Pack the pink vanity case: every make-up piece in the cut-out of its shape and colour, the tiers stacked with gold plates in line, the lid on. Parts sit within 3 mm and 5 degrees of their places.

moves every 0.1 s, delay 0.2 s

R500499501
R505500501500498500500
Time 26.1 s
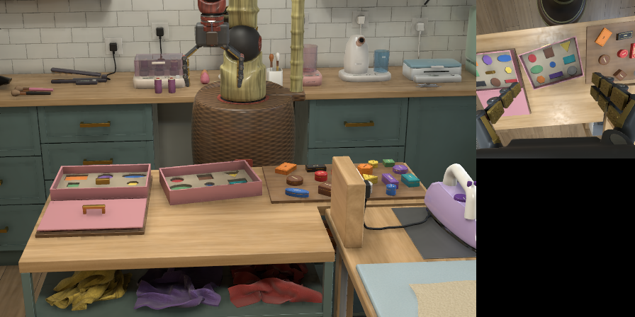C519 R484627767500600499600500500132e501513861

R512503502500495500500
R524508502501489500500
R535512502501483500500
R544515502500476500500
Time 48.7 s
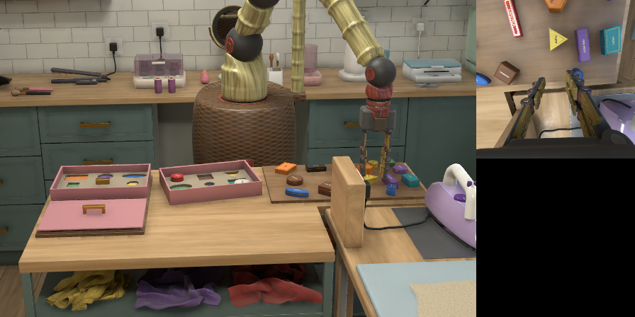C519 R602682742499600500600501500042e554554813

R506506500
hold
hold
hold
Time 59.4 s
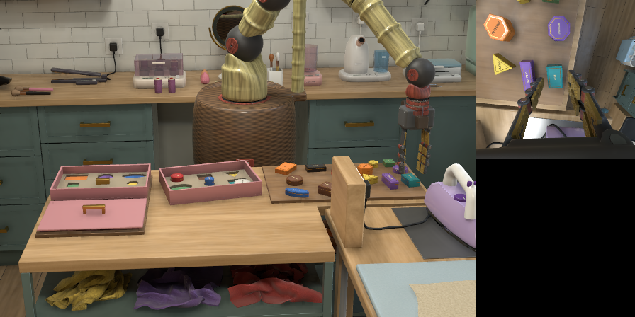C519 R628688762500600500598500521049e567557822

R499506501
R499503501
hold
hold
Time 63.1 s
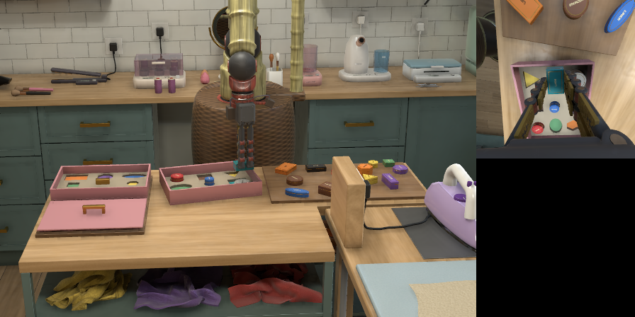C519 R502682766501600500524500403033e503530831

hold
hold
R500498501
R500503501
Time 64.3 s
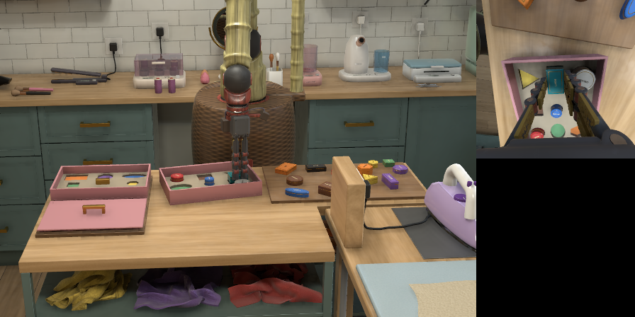C519 R500692766500600500525500403033e502536824

R499501501500500499505
R499499501
hold
hold
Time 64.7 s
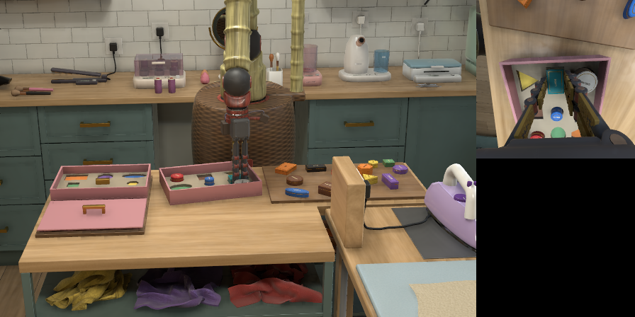C519 R501693766501600500525500403036e502536823

hold
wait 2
R499490501
R501481501500500500510
R512473500
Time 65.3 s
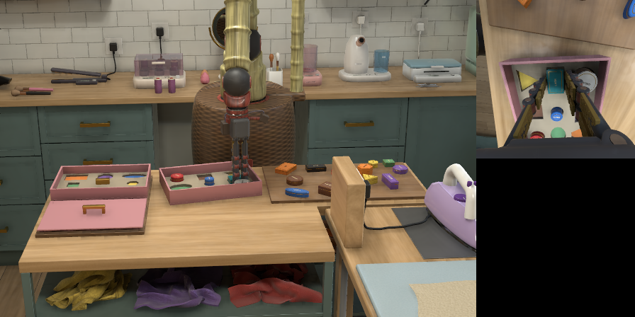C519 R501693766501600500525500403038e502536824

R526473500500501500500
R540478498500503500500
R549487498500506500500
R554494498500510500500
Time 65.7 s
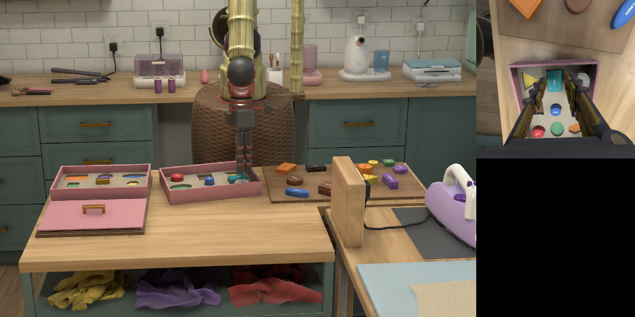C519 R507683766500600499524499403040e507531830

R555497499500513500500
R555498499500515499500
R554499498500516499500
R554499498500517499500
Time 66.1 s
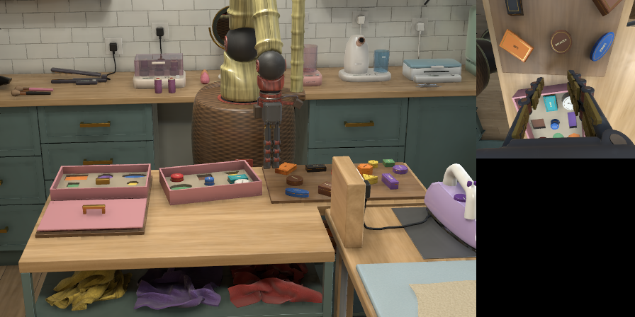C519 R530681765499600500510500400048e517531830

R554499498500517499500
R555499499500517499500
R555499498500517499500
R554499498500517499500
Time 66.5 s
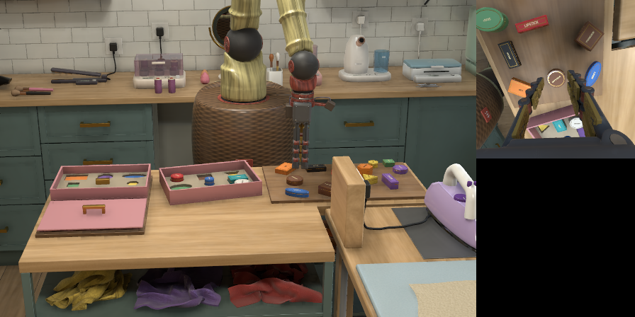C519 R552681764499600500486500401048e528534828

R554498497499517498500
R554499498499515498500
R554501499499513499500
R549503499500510499500
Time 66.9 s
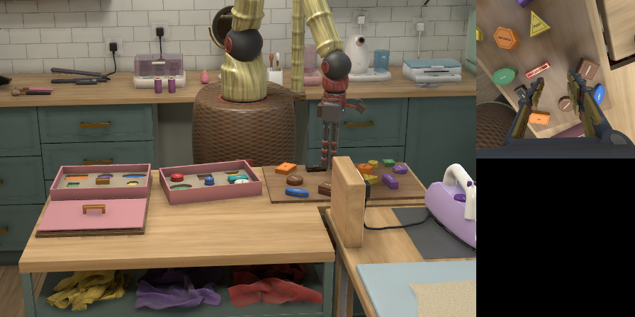C519 R575681763499600500463500407048e539538827

R542504498500508499500
R529506499
R517508500500502499500
R506505501
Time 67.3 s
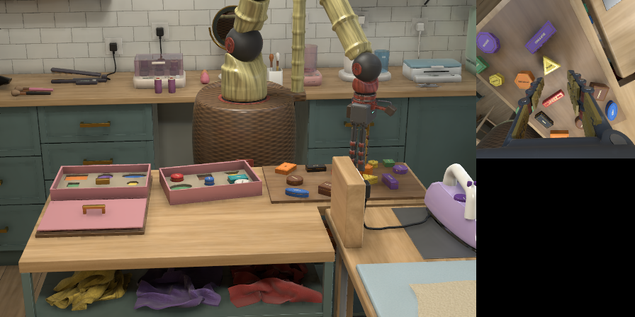C519 R594683762499600500451500413048e549543824

hold
hold
hold
hold
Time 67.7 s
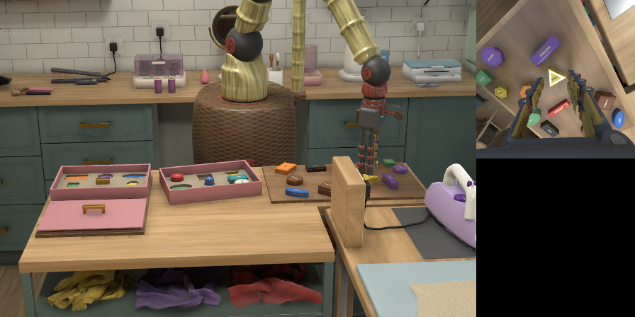C519 R597685762500600500450500413048e550545824

R498505501
R497510501
R497513501
R499510500499499500480
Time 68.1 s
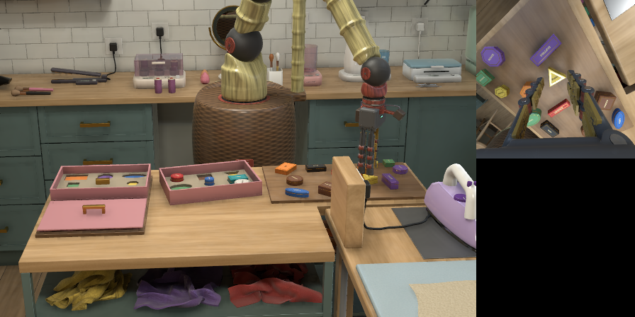C519 R597687763500600500450500413048e551546823

R499507501
R499503502
hold
R499499501
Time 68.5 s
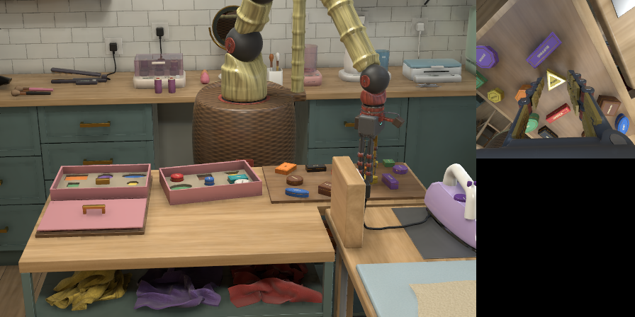C519 R597691762500600500451500413048e552548822

hold
hold
R499498501500500499492
hold
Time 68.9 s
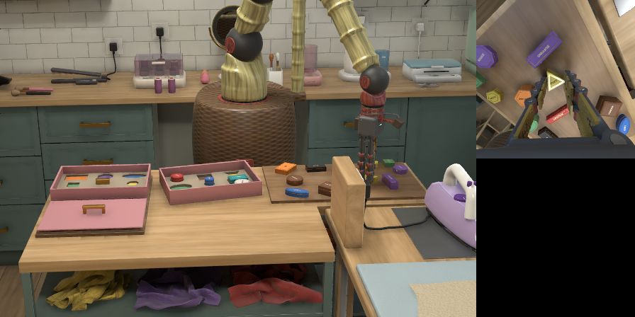C519 R597691762500600500451500413033e552548822

Re505502494
R499499501500501500504
hold
R499498501500500500500
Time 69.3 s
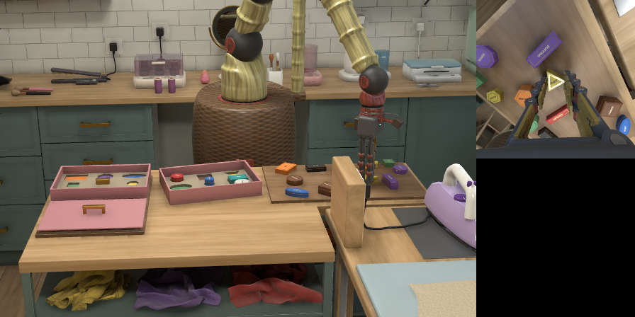C519 R597691762501600500451500413032e552547821

R498494501
R498486501
R490476503
R477469505500499500500
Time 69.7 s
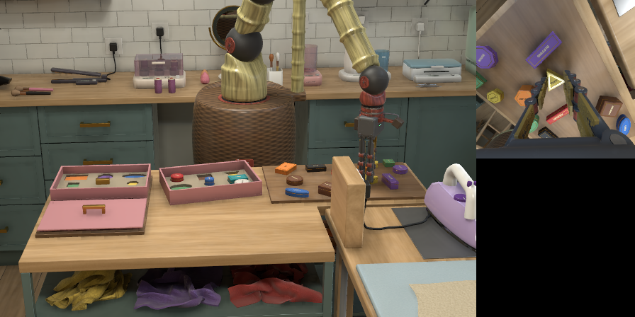C519 R597691762500600500451500413032e551546822

R462471508500498500500
R451479509501495500500
R445489511501492501500
R444495510501489501500
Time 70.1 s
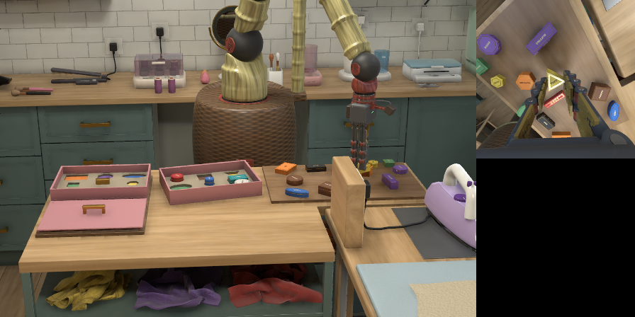C519 R586680764501600499453500412032e541537828

R444498511500487501500
R444499511500485501500
R444499511501483501500
R443500512504483500500
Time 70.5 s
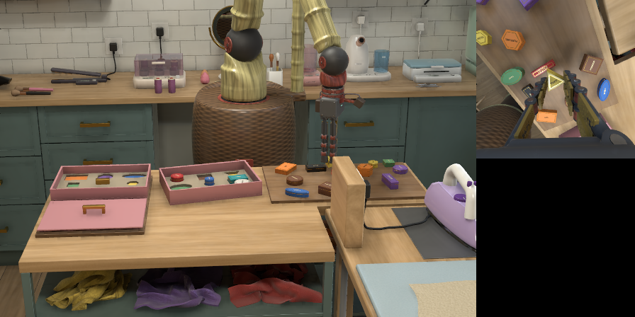C519 R564679768501600500467500406032e529531832

R443500511505483500500
R443500511505483500500
R443500511505483501500
R443500512506484501500
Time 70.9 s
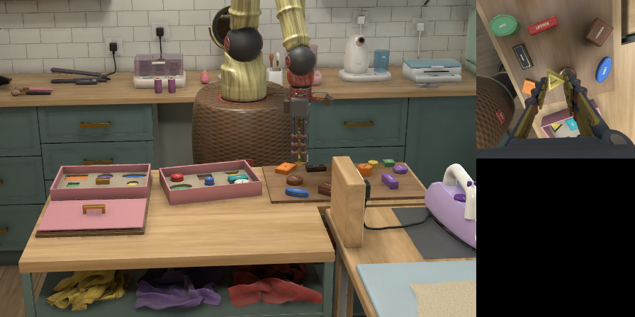C519 R541679772502600504490504401032e519529833

R443500511505484501500
R443500511505485502500
R446500511504488502500
R451500510503491502500
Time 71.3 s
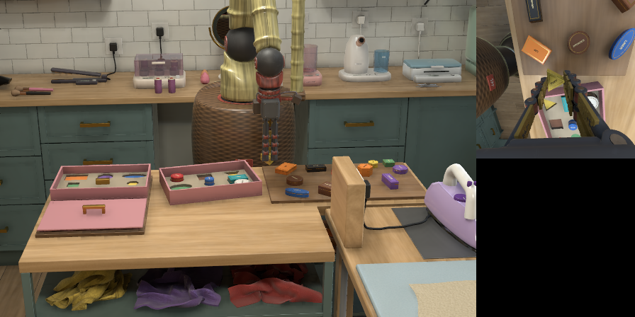C519 R518679776500599511513511401032e509528833

R460500508502494501500
R470500506501496501500
R482499504
R492499502
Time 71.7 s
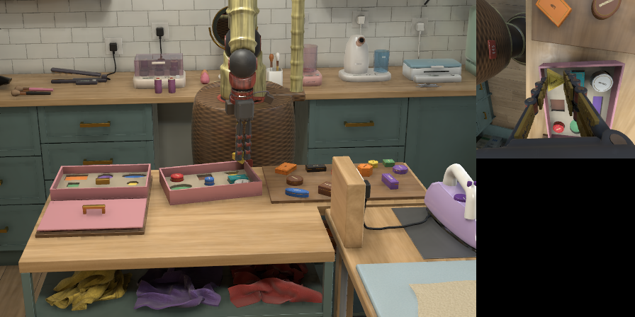C519 R500680779498599515523515404032e503528833

hold
hold
hold
hold
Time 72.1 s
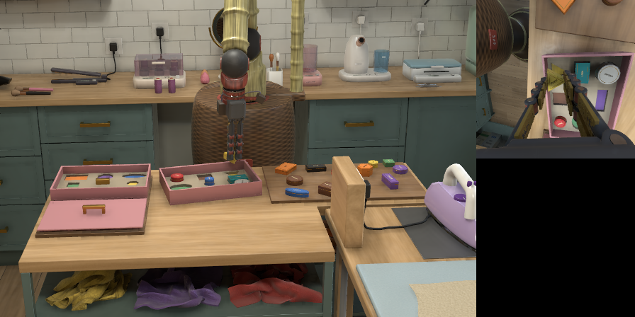C519 R497680780497599515524515404032e502528833

R499508501500499500500
R499517501
R499522502500499500500
R499518500
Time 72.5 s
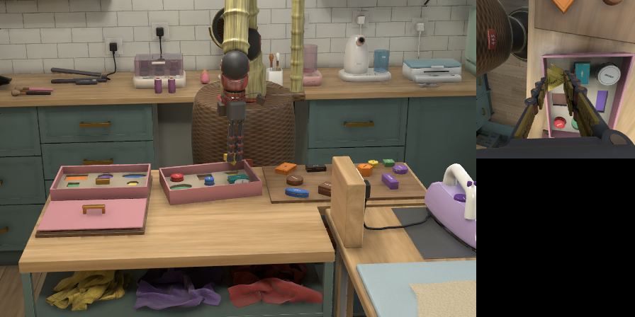C519 R497684780496599515525516404032e502530830

R500514502
R500509501
R499505501
R499503501500500500510
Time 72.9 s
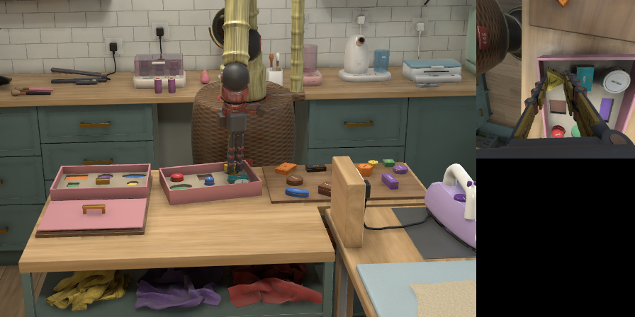C519 R497690780496599515525515405032e502534826

R499501501500500500506
R500500501
hold
hold
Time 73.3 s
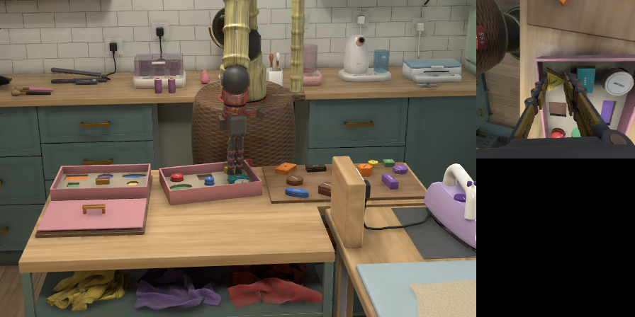C519 R497692780496599515525515405036e502535825

hold
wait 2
R500490501
R503481501500500500540
R516475497500500500540
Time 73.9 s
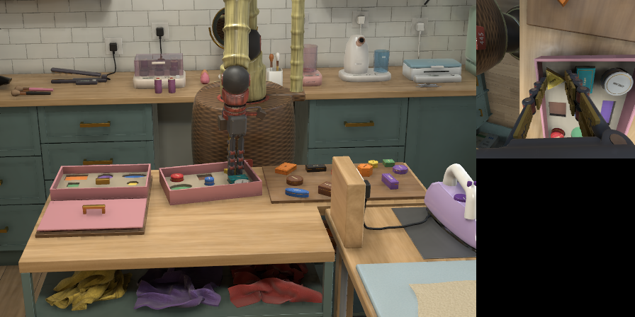C519 R497692780496599515525515405038e502534825

R532476495500500500540
R547483491499500500540
R555490490498500499540
R558496490497501499540
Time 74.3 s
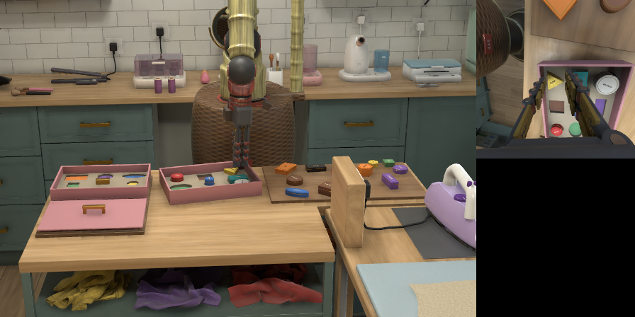C519 R506683778496599515526515405039e508530830

R558498490497502498537
R557499491496502498500
R557499490496502498500
R557499490495501498500
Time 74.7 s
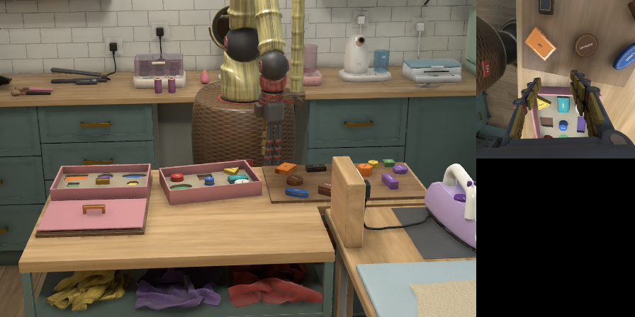C519 R530681774496599511524511404069e518531830

R558499489495501497500
R558499490495502497500
R557499490495502498500
R557499490496502498500
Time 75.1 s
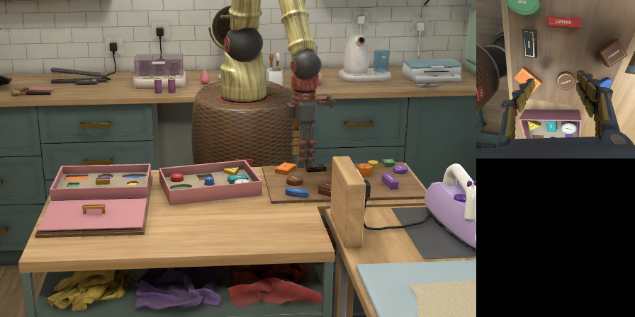C519 R553681770498600505523505403085e529533829

R558499489
R558499490499501498500
R557499490499501499500
R557499490499502499500
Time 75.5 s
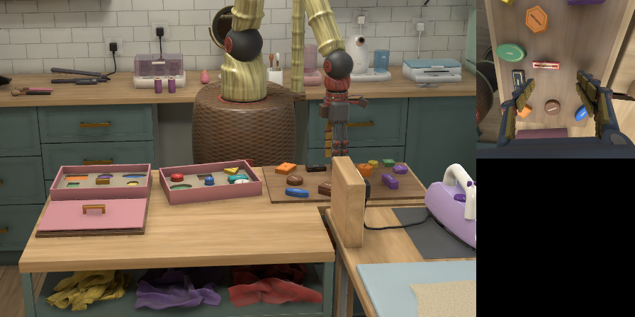C519 R577681766499600501521501402085e540538827

R556501490
R552504491
R545506493
R532509495
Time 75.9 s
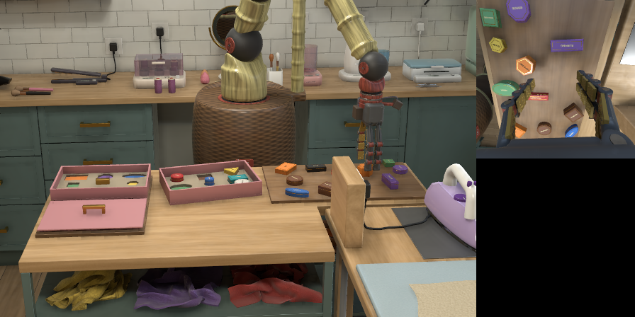C519 R601682761499600500519501402085e553545824

R518510497
R506506499
hold
R499498501
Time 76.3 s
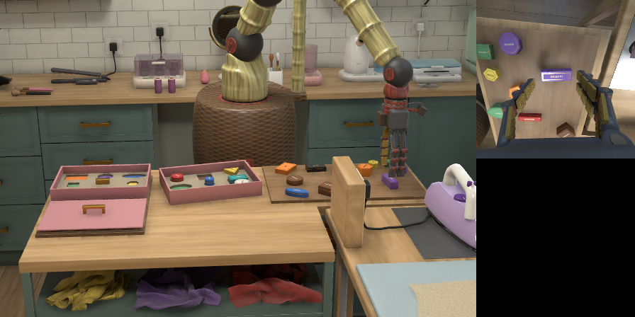C519 R613686759499600501519501402085e559551821

hold
hold
R499505501500501500500
R498510501
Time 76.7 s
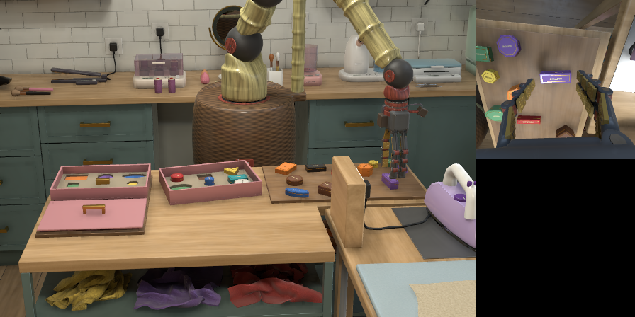C519 R613686759500600500519500402085e559551821

R497513502
R498510501499500499480
R499507501
R499503501
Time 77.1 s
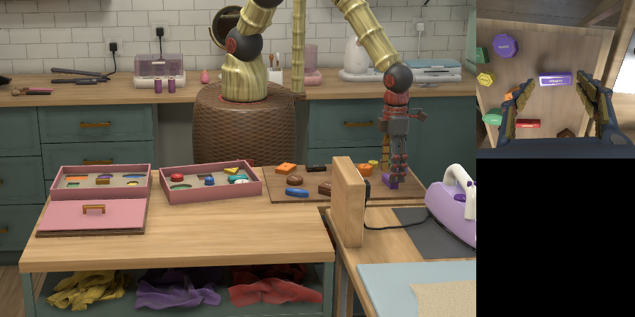C519 R612691759500600500518500402085e560554820

R499500501500500500500
hold
hold
hold
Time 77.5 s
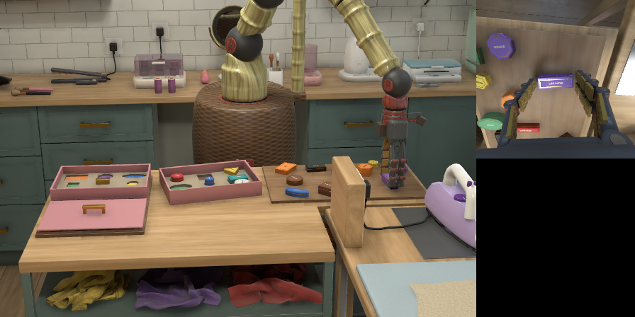C519 R612693759500600500518500402072e560554819

hold
R499498501500500500493
R499498501500500500504
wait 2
R498489501500499500500
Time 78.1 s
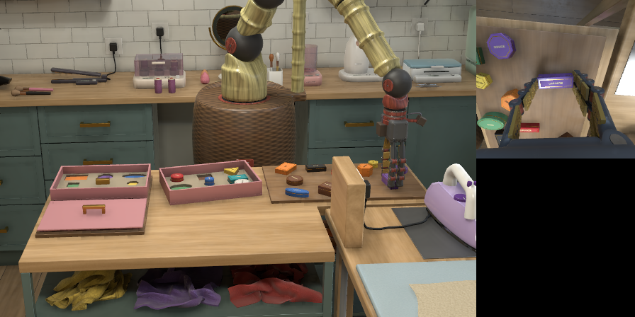C519 R612693759500600500518500402069e560554819

R495479501500498500500
R482470499500495500500
R466470499500492500500
R452476497500488500500
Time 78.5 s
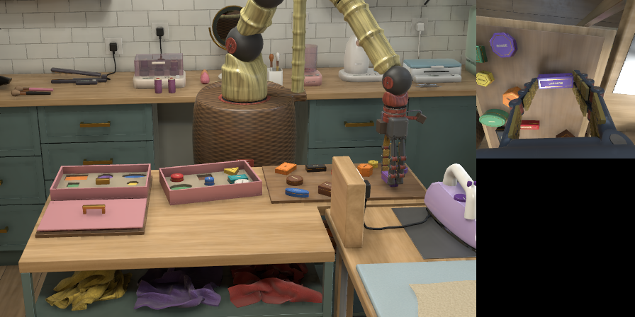C519 R611688759500600500520500402069e557550821

R445484496500484500500
R441493496501480501500
R441498496501477501500
R441500496500475501500
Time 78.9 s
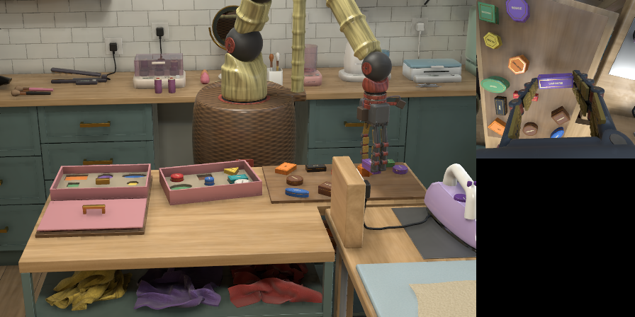C519 R592680757501600499538499408069e544541823

R441499496500475501500
R441499497500474501500
R441499496500474501500
R441499496500474500500
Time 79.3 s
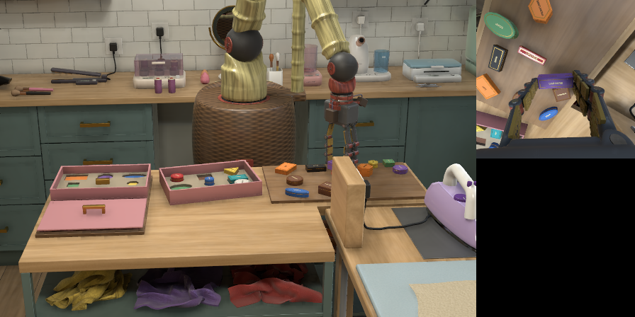C519 R568680755501600500567499426069e533538823

R441500496500474500500
R441500496500474501500
R441500497500474501500
R441500496500474501500
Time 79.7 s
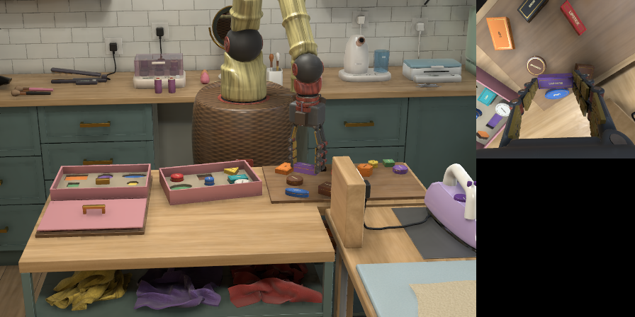C519 R544681753502600500590498456069e521536822

R441499495500474501500
R441499495500475501500
R441499496499477501500
R441500496499480501500
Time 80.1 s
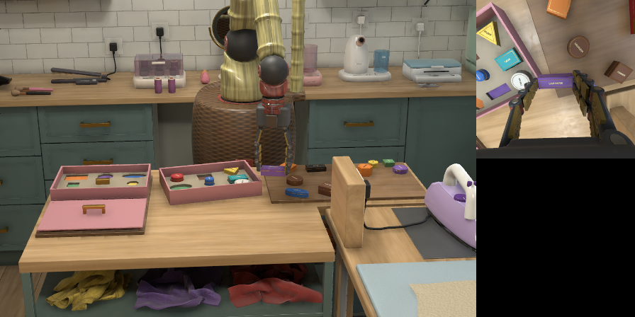C519 R520681751501600500600499491069e510535821

R442500496500484501500
R445500495500488501500
R451500495500491501500
R463499497500495501500
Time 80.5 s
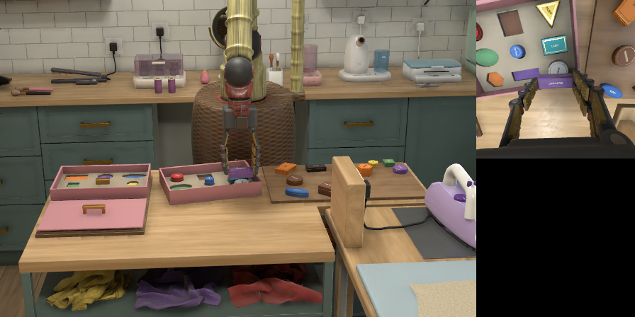C519 R497682749501600500598499517069e499536820

R475499499500498501500
R488498500
hold
hold
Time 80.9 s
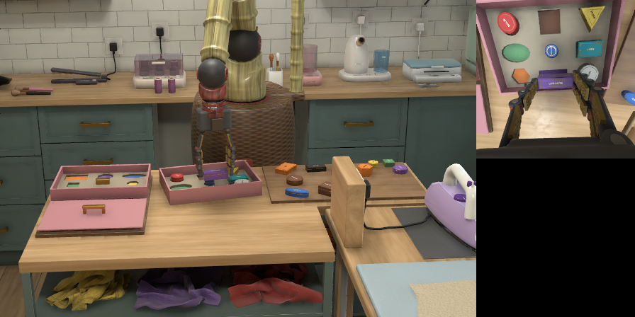C519 R483682747501600500597499524069e494537819

hold
hold
hold
R500508500
